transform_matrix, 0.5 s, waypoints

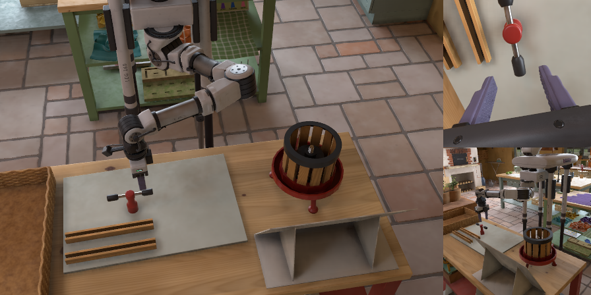R 654 -129 168, 0 1 -100, -100 -8 0, 56. Base. Camera 1698 -50 1439, -66 11 -74, 16 99 0
matrix: 0.083 -0.997 0.000 0.654 -0.997 -0.083 0.008 -0.129 -0.008 0.000 -1.000 0.168; gripper: 0.056
base: 0.000 0.000 0.000

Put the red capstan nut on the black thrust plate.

matrix: 0.045 -0.999 0.000 0.654 -0.999 -0.045 0.009 -0.173 -0.009 0.000 -1.000 0.136
